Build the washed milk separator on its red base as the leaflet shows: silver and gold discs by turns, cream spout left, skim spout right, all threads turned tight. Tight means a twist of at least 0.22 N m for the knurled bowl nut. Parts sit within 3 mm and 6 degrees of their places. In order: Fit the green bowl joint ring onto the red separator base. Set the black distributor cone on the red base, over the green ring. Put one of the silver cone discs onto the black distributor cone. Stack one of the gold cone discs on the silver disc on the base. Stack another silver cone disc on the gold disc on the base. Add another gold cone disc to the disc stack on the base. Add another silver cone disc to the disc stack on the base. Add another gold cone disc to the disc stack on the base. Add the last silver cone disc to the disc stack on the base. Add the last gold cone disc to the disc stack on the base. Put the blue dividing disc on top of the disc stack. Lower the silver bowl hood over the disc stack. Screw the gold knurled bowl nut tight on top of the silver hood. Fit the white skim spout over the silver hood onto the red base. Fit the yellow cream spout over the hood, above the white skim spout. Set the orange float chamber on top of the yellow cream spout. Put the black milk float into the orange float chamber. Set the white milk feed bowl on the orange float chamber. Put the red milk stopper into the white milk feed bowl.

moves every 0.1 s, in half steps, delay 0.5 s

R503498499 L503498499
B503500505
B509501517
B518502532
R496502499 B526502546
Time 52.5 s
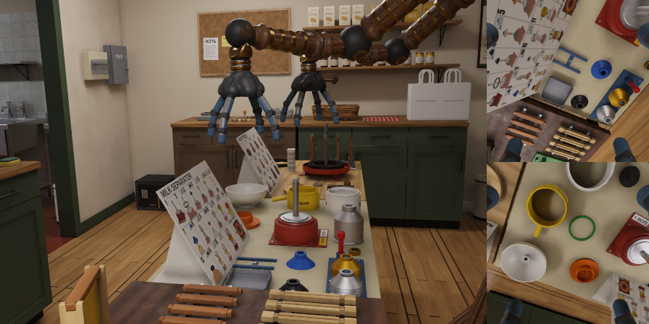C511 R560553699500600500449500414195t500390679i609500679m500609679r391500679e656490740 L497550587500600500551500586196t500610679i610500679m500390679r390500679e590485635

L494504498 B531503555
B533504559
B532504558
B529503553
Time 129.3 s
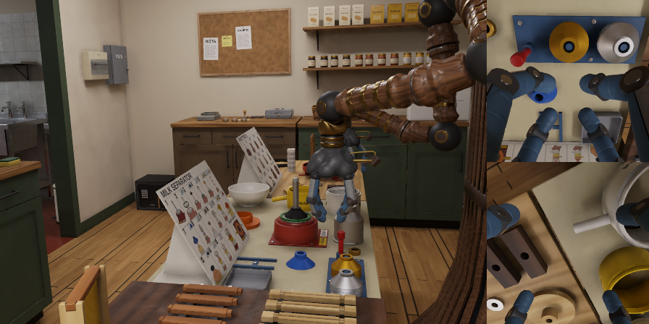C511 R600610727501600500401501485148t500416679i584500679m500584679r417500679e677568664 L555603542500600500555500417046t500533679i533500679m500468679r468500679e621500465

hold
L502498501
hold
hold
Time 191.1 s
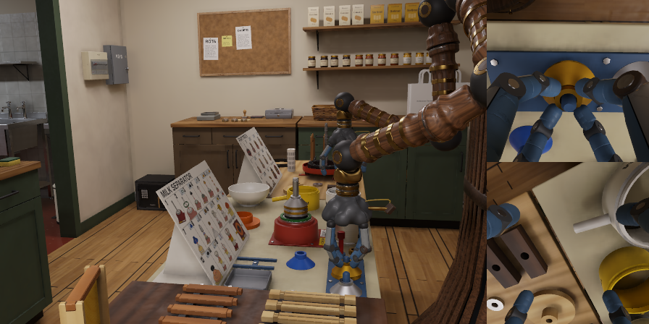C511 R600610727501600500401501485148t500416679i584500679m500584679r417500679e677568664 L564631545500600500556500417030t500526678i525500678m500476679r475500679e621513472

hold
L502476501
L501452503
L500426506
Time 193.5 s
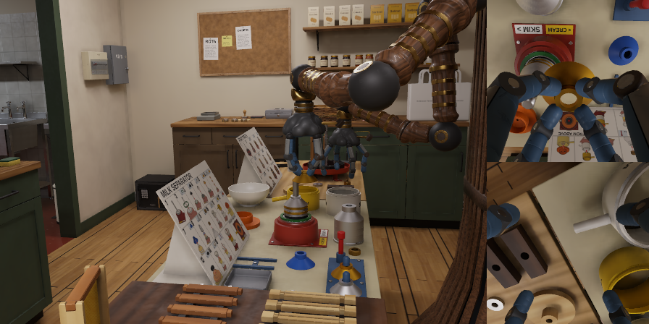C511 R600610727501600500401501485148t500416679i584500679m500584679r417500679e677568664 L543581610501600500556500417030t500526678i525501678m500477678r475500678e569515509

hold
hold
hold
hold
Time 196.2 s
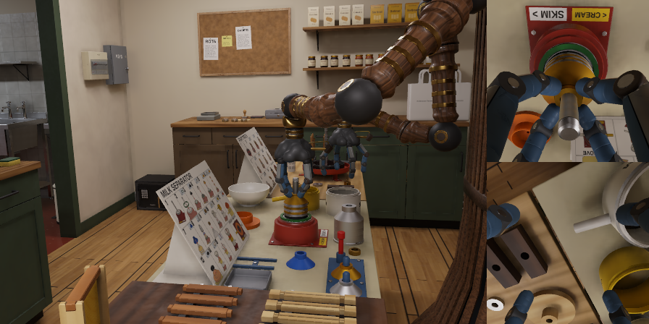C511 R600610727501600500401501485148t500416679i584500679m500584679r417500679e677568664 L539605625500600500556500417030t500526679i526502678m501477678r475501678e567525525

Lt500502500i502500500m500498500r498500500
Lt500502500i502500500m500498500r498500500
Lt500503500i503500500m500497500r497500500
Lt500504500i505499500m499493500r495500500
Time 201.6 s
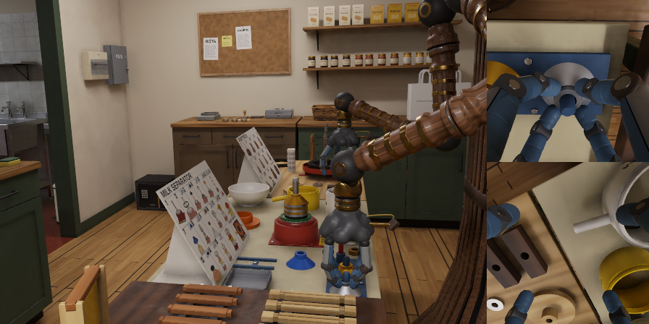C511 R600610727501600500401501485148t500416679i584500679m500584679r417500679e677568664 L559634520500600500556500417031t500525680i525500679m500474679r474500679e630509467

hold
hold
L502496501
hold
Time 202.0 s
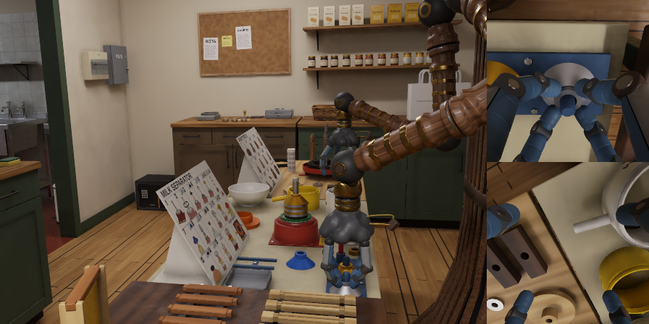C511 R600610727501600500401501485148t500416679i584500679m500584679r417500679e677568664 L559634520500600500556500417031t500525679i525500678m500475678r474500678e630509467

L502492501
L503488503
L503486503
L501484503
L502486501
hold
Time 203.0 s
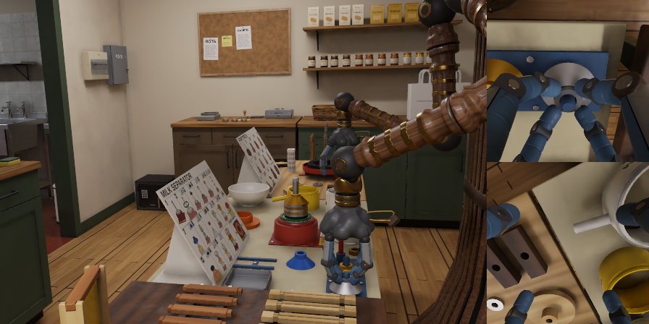C511 R600610727501600500401501485148t500416679i584500679m500584679r417500679e677568664 L559631520500600500556500417031t500525679i525500678m500475678r474500678e630507466

L503426503
L502410511i496500498
L497408533
L491420560t500496498m500505498
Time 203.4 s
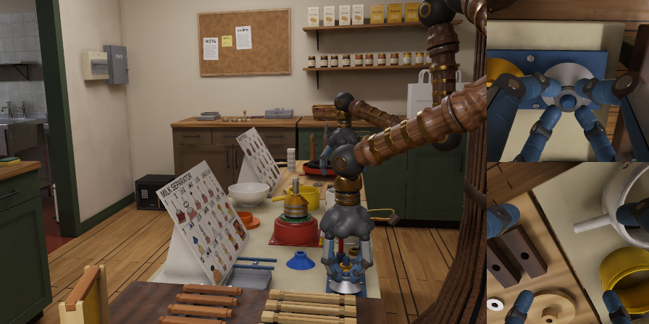C511 R600610727501600500401501485148t500416679i584500679m500584679r417500679e677568664 L559629520500600500556500417031t500525679i525500678m500475678r474500678e631506466

L484442584i495500498r504500498
L482460598m500506498
L482468602m500506497
L484468603
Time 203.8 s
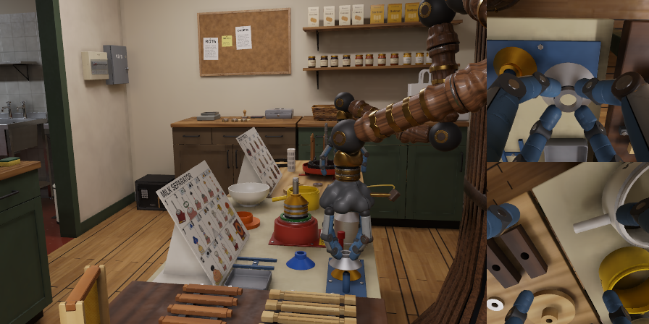C511 R600610727501600500401501485148t500416679i584500679m500584679r417500679e677568664 L559613522499600499556500417031t500525679i525500678m500475678r474500678e632499463

L486468603e422526540
L485468601e420522543
L485468601
L485468601
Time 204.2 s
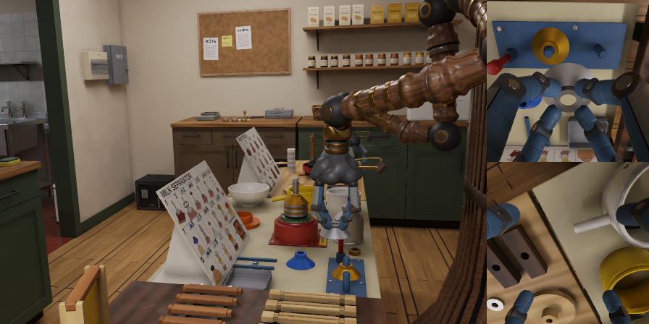C511 R600610727501600500401501485148t500416679i584500679m500584679r417500679e677568664 L555602540500600499556500417030t500525679i524500678m500475679r474500678e622499464

L484468603i496500498m500505498r503500499
L483466600502500501500r504500498
L483468600r503500499
L485468601t500497499i497500499m500504498
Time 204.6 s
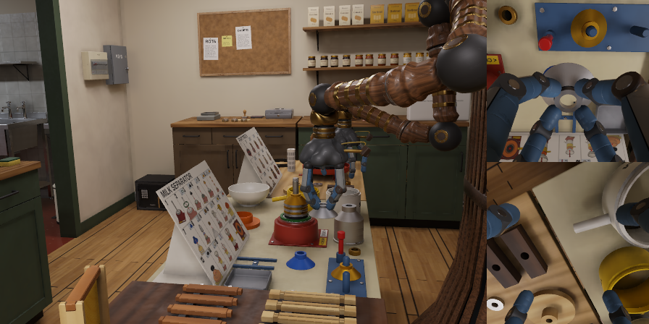C511 R600610727501600500401501485148t500416679i584500679m500584679r417500679e677568664 L550594565500600499556500417030t500525679i524500678m500475678r474500678e600506476

L485468601r502500499e424508579
L483468600r503500499e426502581
L483468600t500496498i496500498m500505498e432502586
L485468599t500497498m500504498e441502587
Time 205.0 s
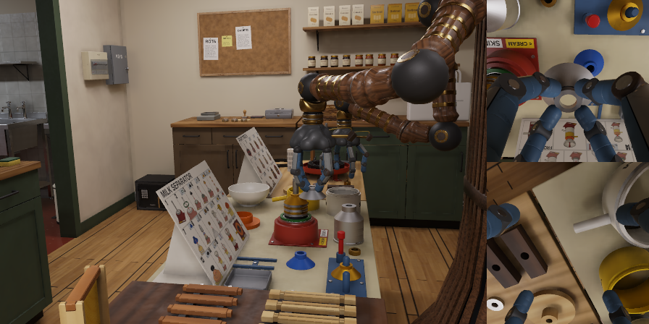C511 R600610727501600500401501485148t500416679i584500679m500584679r417500679e677568664 L546587587500600500556500417030t500525679i524500678m500475678r474500678e584512490

L488478587i497500499r502500499e452502578
L492492569i497500499r503500499e464502564
L495512543i496500498m500505498r504500498
L498524518
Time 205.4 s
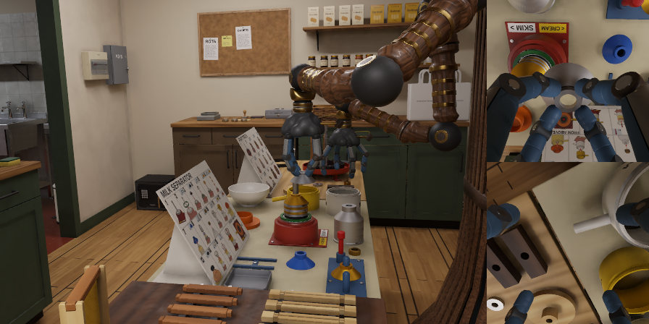C511 R600610727501600500401501485148t500416679i584500679m500584679r417500679e677568664 L542580609500600500556500417031t500525679i525500678m500475678r474500678e568513508

L501520504t500496498i495500497m500506497
Li496500498m500505498r503500499
Lt500497499i497500499m501504498r502500499
hold
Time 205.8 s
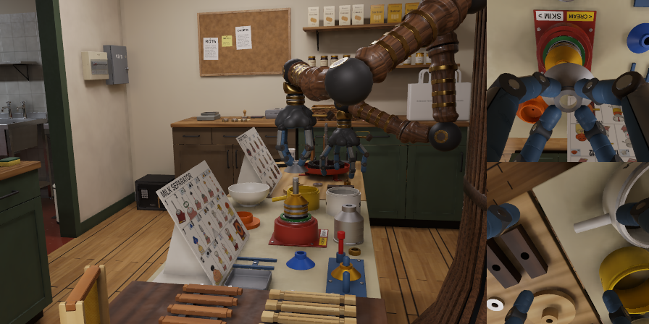C511 R600610727501600500401501485148t500416679i584500679m500584679r417500679e677568664 L539579624500600499556499417031t500525678i524500678m500475678r474500678e559513522

L502500501
L503512499m500504499
L503526497
L505536498
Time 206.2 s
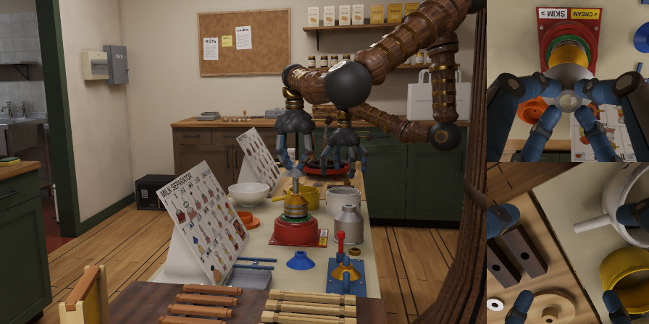C511 R600610727501600500401501485148t500416679i584500679m500584679r417500679e677568664 L539581625500600500556500417030t500525678i524500678m500475678r474500678e560515523

L504540501
L502540501
L502542501
L502548501i496500498m500505497r503500499e509512505
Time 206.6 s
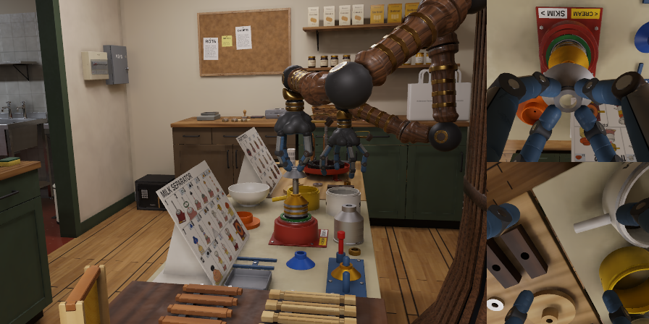C511 R600610727501600500401501485148t500416679i584500679m500584679r417500679e677568664 L539585625500600500556500417031t500525678i525500678m500475679r474500678e561516523

L502550501
L502538501t500496498
L502526501i495499498r504500498
L502512501m499505498
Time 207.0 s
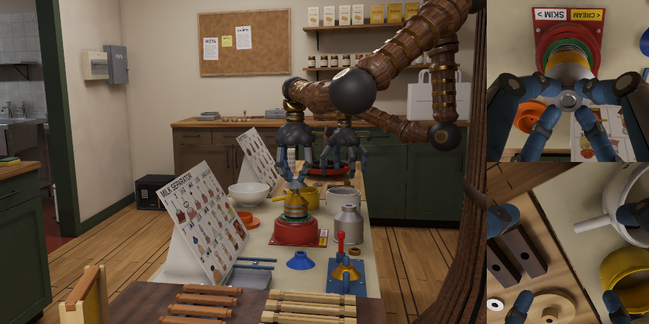C511 R600610727501600500401501485148t500416679i584500679m500584679r417500679e677568664 L539594624500600500556500417031t500525679i525500678m500475679r474500678e563520523

hold
hold
Lt500498499i498500499m500503499r502500499
Lt500501500i500501500m501500500r501500500
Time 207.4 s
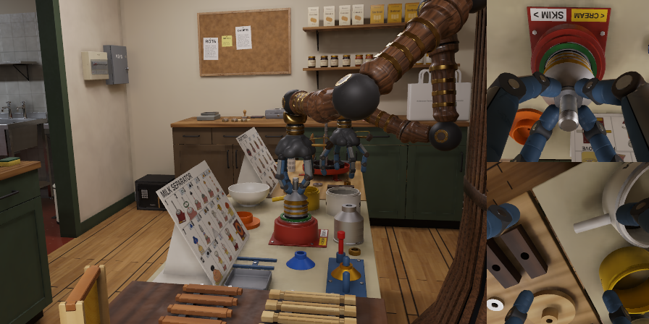C511 R600610727501600500401501485148t500416679i584500679m500584679r417500679e678567664 L539603625500600500556500417030t500525679i524500678m500475678r474500678e565522524

Li501500500m500499500r499500500
Lt500502500i502500500m500498500r498500500
Lt500502500i502500500m500497500r497500500
Lt500503500i503500500m500497500r497500500
Lt500505500i505500500m500495500r496500500
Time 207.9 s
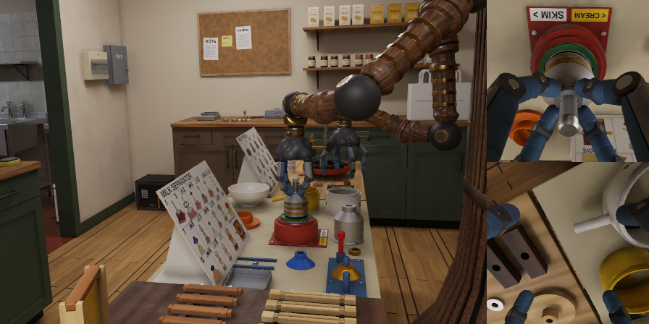C511 R600610727501600500401501485148t500416679i584500679m500584679r417500679e677567664 L539603625500600500556500417031t500525679i525500678m500475678r474500678e565523524

Li505500501r497500501
Lm500496501r497500501
hold
hold
hold
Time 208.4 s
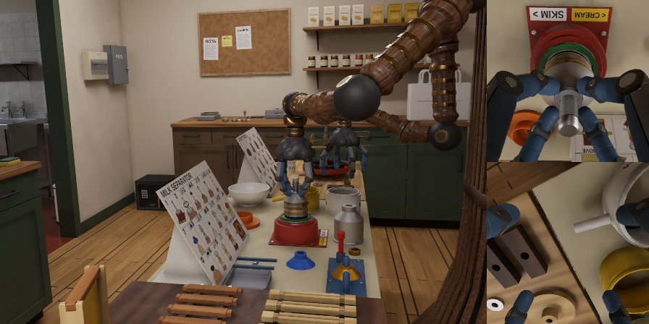C511 R600610727501600500401501485148t500416679i584500679m500584679r417500679e678567663 L539603625500600500556500417039t500530679i529501678m500471678r470500678e565523524

L502486501
L502466501
L503440499
L504418495e480468491
L507406488e478462484
L510408472e489464472
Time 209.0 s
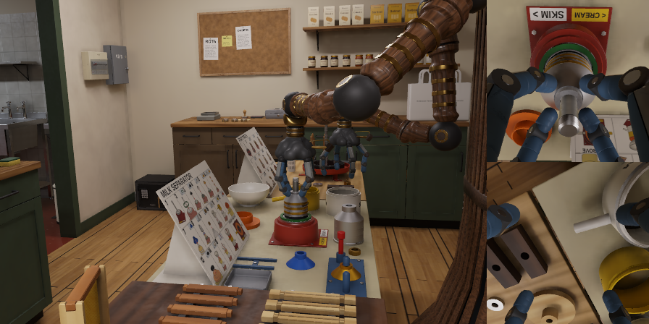C511 R600610727501600500401501485148t500416679i584500679m500584679r417500679e678567663 L539603625500600500556500417046t500532679i532501679m500468679r468500679e565522524

L516430450e506472453
L524466428
L529504415
L530532411
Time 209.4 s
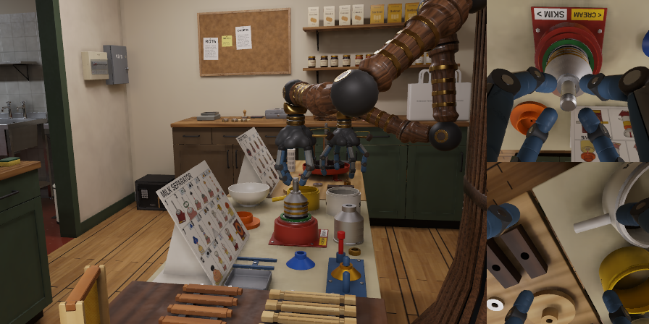C511 R600610727501600500401501485148t500416679i584500679m500584679r417500679e677568664 L539589624499600501556501417046t500532679i532501679m500468679r468500679e562516521

L530550413
L528556417e566500430
L528558418
L528558418
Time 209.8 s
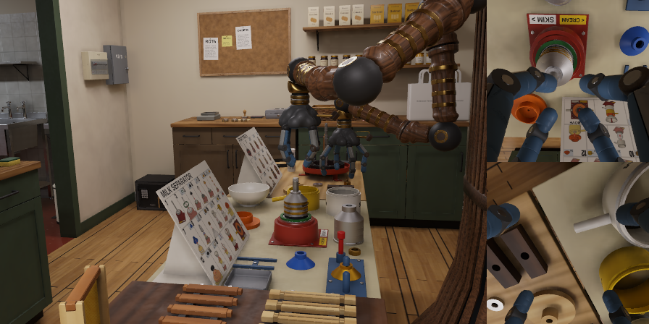C511 R600610727501600500401501485148t500416679i584500679m500584679r417500679e677568664 L543577612499600501556501417046t500532679i532501679m500468679r468500679e568513507

L529558419
L529556419
L528556418
L528558418
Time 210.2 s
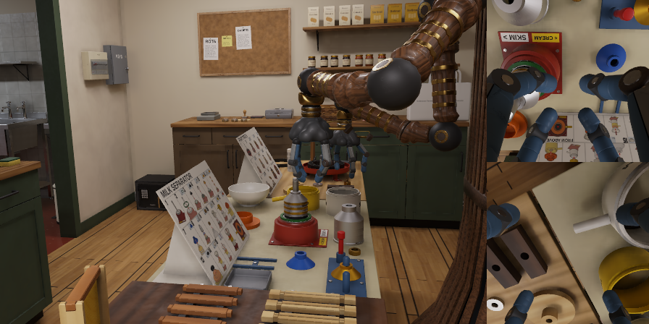C511 R600610727501600500401501485148t500416679i584500679m500584679r417500679e677568664 L548587595499600501556501417046t500532679i532501679m500468679r468500679e580514495

L528558418
L528556418
L527558420
L527562425
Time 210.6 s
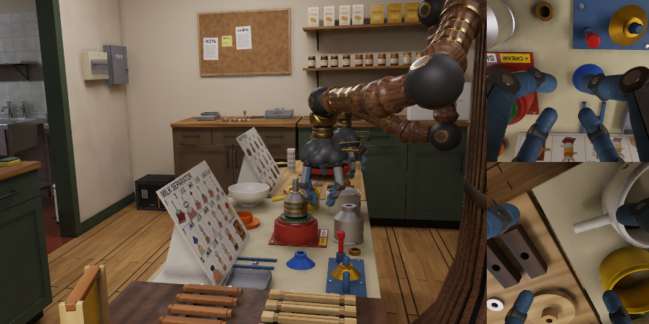C511 R600610727501600500401501485148t500416679i584500679m500584679r417500679e677568664 L555601574500600501555501417046t500532679i532501679m500468679r468500679e600512480

L522564440
L514566467
L507558488
L503540497
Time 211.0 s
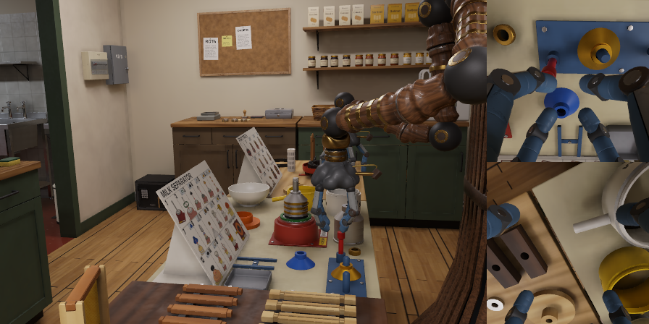C511 R600610727501600500401501485148t500416679i584500679m500584679r417500679e677568664 L561615556500600500556501417046t500532679i532501679m500468679r468500679e614509472

L503522503
L502506501500500500500
L502498501
hold
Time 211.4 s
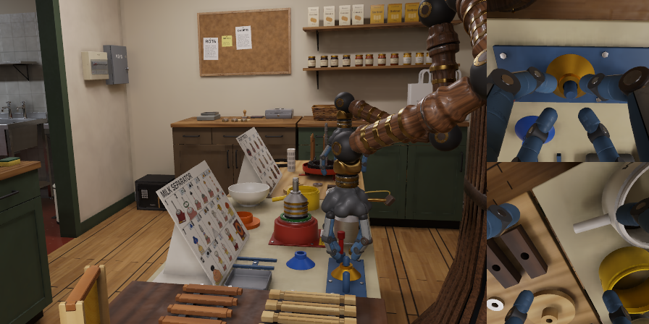C511 R600610727501600500401501485148t500416679i584500679m500584679r417500679e677568664 L564630545500600501556501417046t500532679i532501679m500468679r468500679e620512471

hold
hold
hold
L501498503
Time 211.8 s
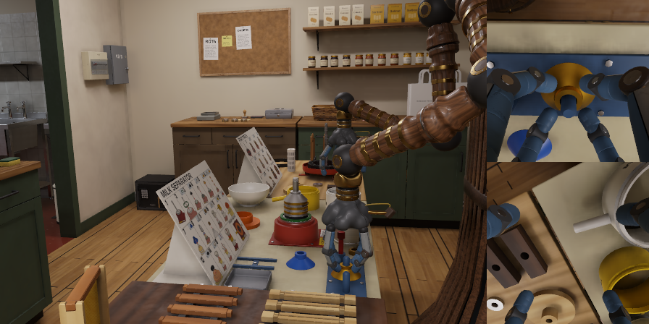C511 R600610727501600500401501485148t500416679i584500679m500584679r417500679e677568664 L564634545500600501556500417046t500532679i532501679m500468679r468500679e620513472

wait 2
Lt500497500i497499500m500503500r503500500
Lt500495500i494499500m500505500r505500500
L501496503t500495500m500505500
Lt500495500i494500500m500505500r505500500
Lt500495500m500505500r505500500
Lt500498499i495500498m500504498r504500498
Lt500496498i492500496m500507497r507500497
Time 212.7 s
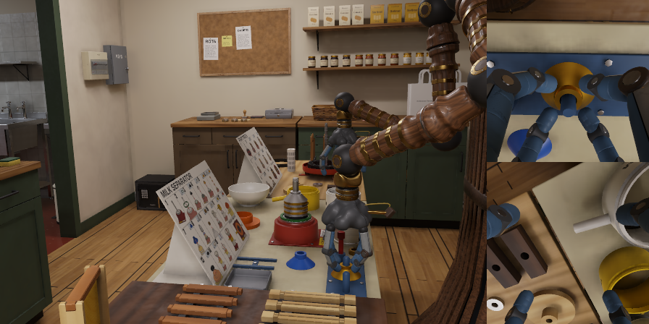C511 R600610727501600500401501485148t500416679i584500679m500584679r417500679e677568664 L564634545500600501556500417041t500530679i530500679m500470679r470500679e620513472

hold
Li494500497m500505498
hold
hold
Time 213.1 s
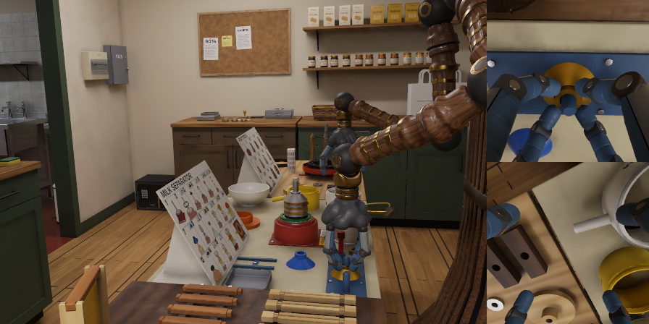C511 R600610727501600500401501485148t500416679i584500679m500584679r417500679e677568664 L564634545500600501556500417032t500525679i525500680m500474679r474500679e620513472

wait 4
L504496501
hold
L502492501
L502488501
L502484501
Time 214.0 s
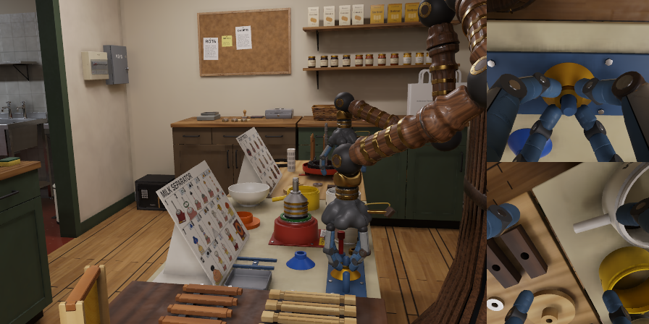C511 R600610727501600500401501485148t500416679i584500679m500584679r417500679e677568664 L564634545500600501556500417030t500525679i524500679m500475678r474500679e620513472

L502484501
L502490501
hold
hold
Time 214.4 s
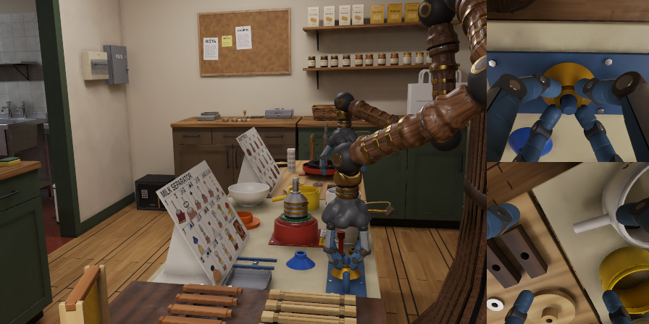C511 R600610727501600500401501485148t500416679i584500679m500584679r417500679e677568664 L564632545500600501555501417030t500525679i524500679m500475678r474500679e620513472

L501476503
L501450503
L502424505
L500406511
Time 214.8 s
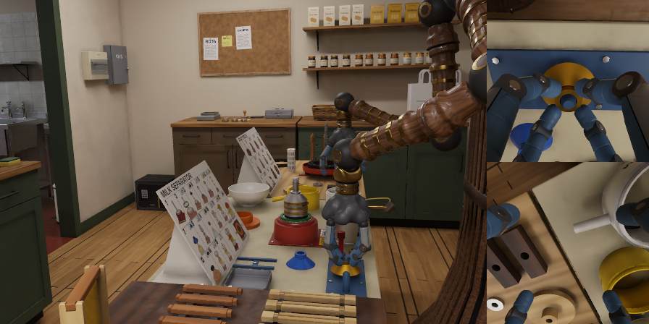C511 R600610727501600500401501485148t500416679i584500679m500584679r417500679e677568664 L564630545500600501556500417030t500525679i524500679m500475678r474500679e620512471

L492408533
L483418558
L477436581
L472452594
